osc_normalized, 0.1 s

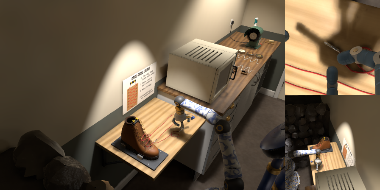R 515 -289 849, -9 -19 -98, 40 89 -21, 58, tips 0 -77 143, 15 8 132, -15 8 132. Base. Camera 121 1125 2038, 38 -75 -54, -87 -48 5

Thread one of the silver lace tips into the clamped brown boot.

[0.000, 0.000, -0.031, 0.000, 0.000, 0.000, 0.03, 0.000, -0.036, -0.020, 0.000, 0.000, 0.000, 0.000, 0.000, 0.000, 0.000, 0.000, 0.000]
